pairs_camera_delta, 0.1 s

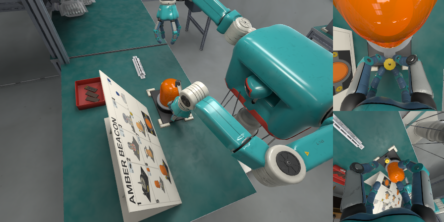R 5 -305 724, 1 75 66, 50 57 -65, 60, tips 0 -37 123, 36 0 123, 0 36 123, -36 0 123. L 42 4 734, -20 24 95, 51 -80 31, 27, tips 0 21 123, 17 0 123, 0 -19 122, -17 0 121. Camera 1398, 7 -59 -81

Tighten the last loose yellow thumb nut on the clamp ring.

R: position x=+0 y=+0 z=+0 grip=+1 thumb thumb_x=+0 thumb_y=+0 thumb_z=+0 index index_x=+0 index_y=+0 index_z=+0 middle middle_x=+0 middle_y=+1 middle_z=+0 ring ring_x=+0 ring_y=+0 ring_z=+0 | L: position x=+2 y=-1 z=+1 rotation rx=-4.5 ry=+5.6 rz=+21.4 grip=-10 thumb thumb_x=+0 thumb_y=-5 thumb_z=-2 index index_x=-7 index_y=+0 index_z=-3 middle middle_x=+0 middle_y=+4 middle_z=-2 ring ring_x=+2 ring_y=+0 ring_z=+0
